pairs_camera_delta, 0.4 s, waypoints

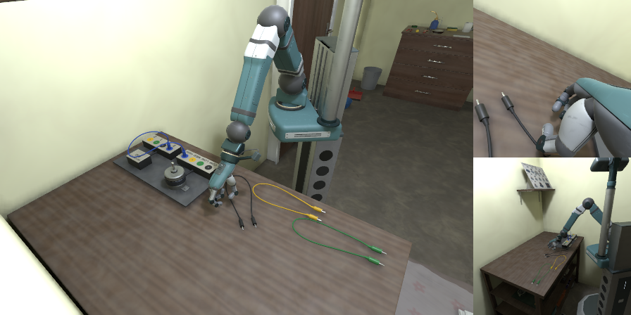R -36 150 864, 18 89 41, -78 39 -49, 15, tips 17 26 106, 17 68 108, 6 44 74. Base. Camera 667, -2 -80 -60

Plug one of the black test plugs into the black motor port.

position x=+46 y=+51 z=-41 rotation rx=-8.4 ry=+18.0 rz=-2.9 grip=+1 thumb thumb_x=+0 thumb_y=-1 thumb_z=+0 index index_x=+0 index_y=+0 index_z=+0 middle middle_x=+0 middle_y=+0 middle_z=+0 | base forward=+0 left=+0 turn_left=+0.0
